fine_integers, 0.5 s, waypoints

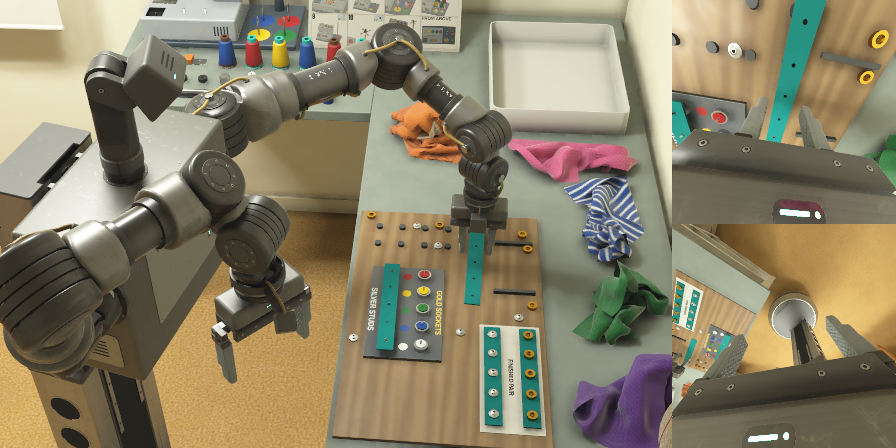R 373 -211 456, 0 0 -100, -50 -86 0, 110. L 507 497 61, 0 -1 -100, 98 20 -1, 45. Base. Camera 790 -994 1452, -28 70 -66, 94 35 -3
37259,-21132,45603,-30326,8201,-47,11000,50692,49681,6148,19860,24340,-109,4462,0,0,0

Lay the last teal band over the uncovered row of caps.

37201,-21181,45602,-30324,8202,-44,11000,50783,49938,2164,19910,24324,13,4462,16,1,-4
